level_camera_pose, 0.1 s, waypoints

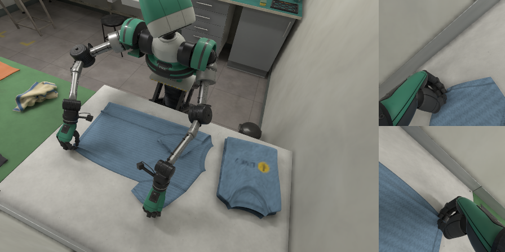R -525 842 453, -1 100 -1, -34 -2 -94, 0, tips 17 46 120, 21 60 124, 4 61 124, -13 58 122, -28 60 109. L -100 842 166, -1 100 -1, 38 2 93, 0, tips 16 -43 121, 21 -57 124, 4 -58 123, -13 -58 122, -27 -59 109. Base. Camera 856, 6 81 58, 100 -7 0
R369711363499600499466498406000t500500500i500500500m500500500r500500500l500500500 L475711291499600499538502593000t500500500i500500500m500500500r500500500l500500500 B500500500

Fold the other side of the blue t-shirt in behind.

R369712364499600500466499406000t502517493i500486495m501494498r500499500 L475712292499600500537501593000t503483492i499511496m500504499r500502500l500502500 B499500500
